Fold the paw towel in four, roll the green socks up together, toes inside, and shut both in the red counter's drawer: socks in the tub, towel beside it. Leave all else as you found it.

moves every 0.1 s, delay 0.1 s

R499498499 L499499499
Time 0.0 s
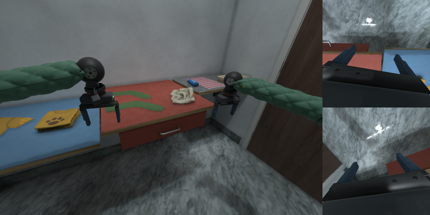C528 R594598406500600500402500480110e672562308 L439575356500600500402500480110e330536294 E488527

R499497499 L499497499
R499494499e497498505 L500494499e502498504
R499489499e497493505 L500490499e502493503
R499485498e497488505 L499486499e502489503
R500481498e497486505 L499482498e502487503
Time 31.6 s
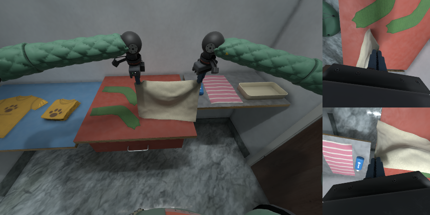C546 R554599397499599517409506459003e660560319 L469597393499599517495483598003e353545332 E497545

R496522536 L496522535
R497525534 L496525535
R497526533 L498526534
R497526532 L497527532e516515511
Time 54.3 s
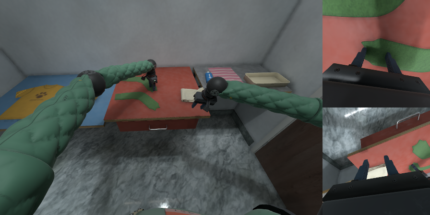C546 R555633380484594531402483503044e671580298 L482663468501600501449500586046e422575358 E497545

L499500498500500500490
L499499498500500500490
L499499497500500500490
L499499497500500500490
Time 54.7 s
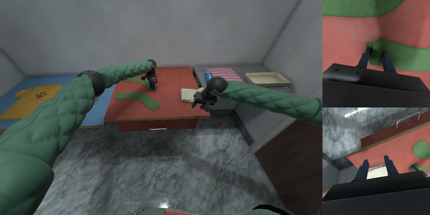C546 R554633380484594531402483503044e671580298 L482663467500600501449499586035e422575358 E497545

L499499498500500500490
hold
L499499498500500500490
L500499498500500500490
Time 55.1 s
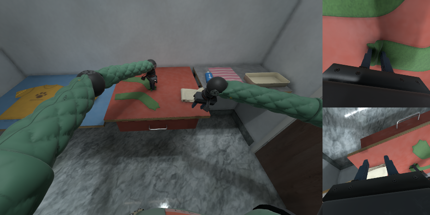C546 R555633380484594531402483503044e671580298 L482663467500600501449499586022e422575358 E497545

L500499498500500500490
L499500498499500500492
L499499498499500500494
hold
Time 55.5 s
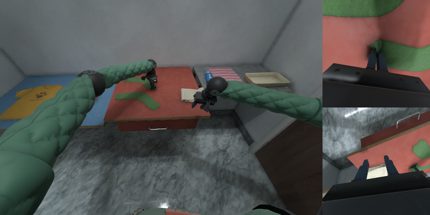C546 R555633380484594531402483503044e671580298 L482663468500600500449500586005e422575358 E497545

hold
hold
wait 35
L500492495
L500483492500499500500
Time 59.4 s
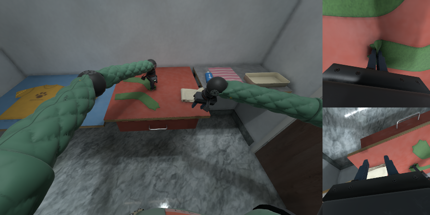C546 R555633380484594531402483503044e671580298 L482663467500600500449500586005e423575358 E497545

L500468489e495486501
L500456485501498499500e488478503
L500451480
L500456475500498499500
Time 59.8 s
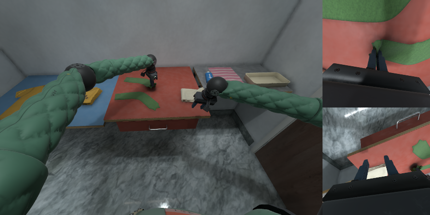C546 R554634380484594531402483503044e671580297 L482651462500600501447499585005e414567358 E497545

L498469466499496500500
L497483457499495500500e474491495
L495493450499495500500e468496491
L495499448499495499500e469499490
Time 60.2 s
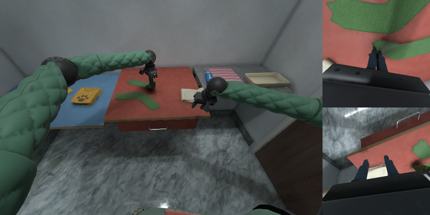C546 R555634380484594531402482503044e671580298 L481640448500600501443499582005e399559355 E497545

L495503447499495499500e474502491
L496502450499495500500
L497501460499496500500
L497502472499497500500
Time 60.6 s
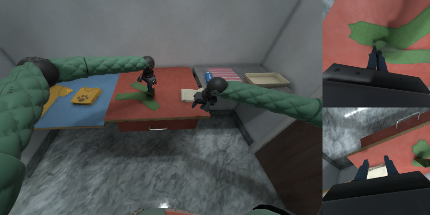C546 R555634380484594531402483503044e672580298 L480641428500600501437499578005e384557350 E497545

L498500486
hold
hold
hold
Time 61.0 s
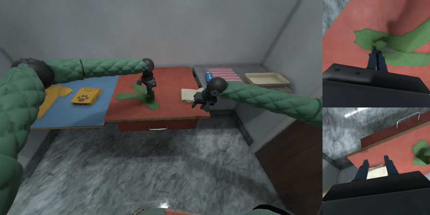C546 R555634380484594531402483503044e672580298 L479642424500600501436500577005e380557348 E497545

hold
hold
L498498498
L497498498
L497498498
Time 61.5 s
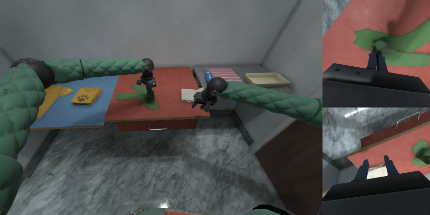C546 R555634380484594531402483503044e672580298 L479642423500600500436500577005e380557348 E497545

hold
hold
L502503496
L505510492
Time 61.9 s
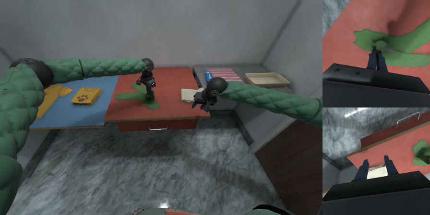C546 R555634380484594531402483503044e672580298 L479642423500600500436500577005e379557348 E497545

L510522486e511515504
L514530482e512518504
L515536480e515522505
L513534483e514521504
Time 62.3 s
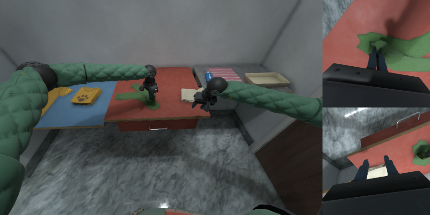C546 R555633380484594531402483503044e672580298 L483651418500600500436500577005e381560349 E497545

L508527489
L503519494500500500540
L499508498500499500540
L499502499500500500540
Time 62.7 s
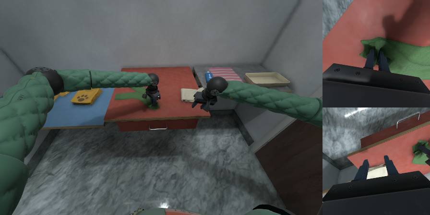C546 R555633380484594531402483503044e671580298 L486662414500600500436500576024e384566349 E497545

L499499499500500500535
hold
hold
hold
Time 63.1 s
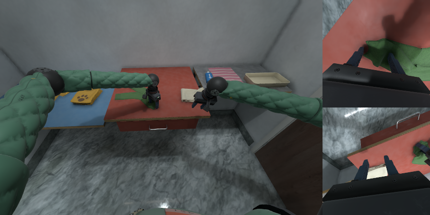C546 R555633380484594531402483503044e672580298 L486662414500600500435500576070e384567349 E497545

L499501499
L499504499500500500460
L499503499500500500460
L499502499500500499460
L499502499500500499460
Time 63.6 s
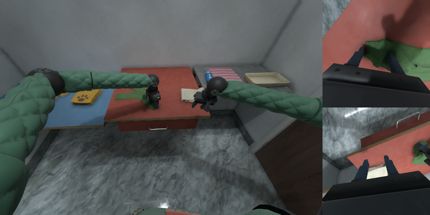C546 R555633380484594531402483503044e672580298 L486663414499600500435499576057e384567350 E497545

L499502498500500500490
L499502497499500500491
L500502497499500499491
L499502498499500499490
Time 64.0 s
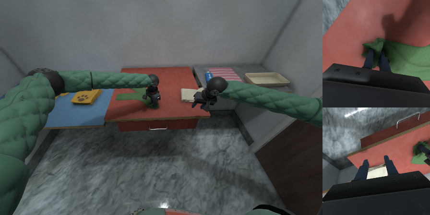C546 R555633380484594531402483503044e672580298 L486663415499600501435499576023e384567350 E497545

L499502498500500500494
L499502499500500500494
L499502499500500500493
hold
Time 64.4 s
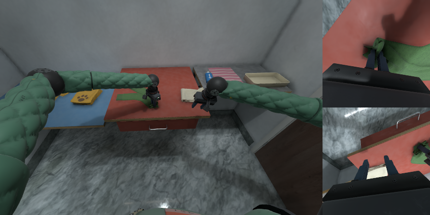C546 R555633380484594531402483503044e671580298 L486663415500600501435499576006e384568350 E497545

hold
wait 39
Re498498504
Re498492506
Re499486507 L499502498
